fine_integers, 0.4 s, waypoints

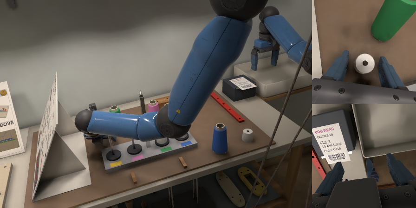R 577 -251 159, 0 0 -100, 0 -100 0, 94. L 523 517 33, 57 -22 -79, -36 -93 0, 62. Base. Camera -410 529 694, 84 -21 -51, -30 -95 -10
57748,-25087,15943,31413,0,-7,9400,52325,51722,3259,28149,-5330,9652,6238,0,0,0

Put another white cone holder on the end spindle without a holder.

57798,-25105,15917,31415,0,-4,9400,52296,51734,3260,28144,-5411,9641,2238,14,-60,-4
